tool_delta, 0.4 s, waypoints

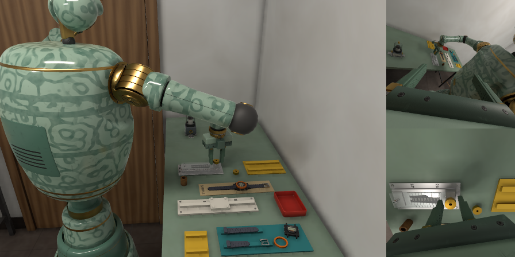R 95 654 1060, 0 100 1, 96 0 29, 35. L -444 279 1283, 80 30 -51, -39 -39 -84, 110. Base. Camera 1499, 0 43 90, 100 0 0

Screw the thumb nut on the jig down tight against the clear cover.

R500500501500500495481 L500500500
